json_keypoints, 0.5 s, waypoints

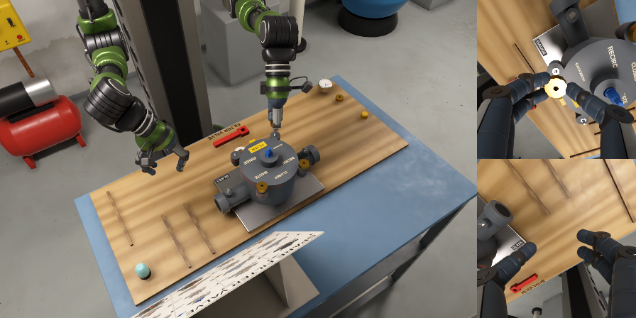R 494 -248 189, 0 0 -100, -53 -85 0, 50, tips 0 -34 146, 12 33 147, -12 33 146. L 521 65 194, 0 0 -100, 84 -55 0, 18, tips 0 19 145, 12 -16 146, -12 -16 146. Base. Camera 1060 -338 903, -54 28 -79, 52 86 -5
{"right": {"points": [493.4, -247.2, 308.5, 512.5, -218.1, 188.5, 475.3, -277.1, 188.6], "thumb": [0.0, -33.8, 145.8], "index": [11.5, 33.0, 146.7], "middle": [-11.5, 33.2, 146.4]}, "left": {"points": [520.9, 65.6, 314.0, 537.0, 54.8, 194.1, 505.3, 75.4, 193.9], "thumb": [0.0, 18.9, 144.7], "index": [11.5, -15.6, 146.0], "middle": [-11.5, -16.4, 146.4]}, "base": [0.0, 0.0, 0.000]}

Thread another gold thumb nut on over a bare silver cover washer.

{"right": {"points": [493.3, -247.2, 308.5, 512.4, -217.9, 188.5, 475.1, -277.2, 188.5], "thumb": [0.0, -34.0, 145.8], "index": [11.5, 32.8, 146.7], "middle": [-11.5, 33.3, 146.4]}, "left": {"points": [519.8, 64.6, 286.7, 529.9, 58.8, 166.7, 510.4, 71.5, 166.7], "thumb": [0.0, 10.7, 142.2], "index": [11.5, -9.5, 144.0], "middle": [-11.5, -8.4, 143.7]}}
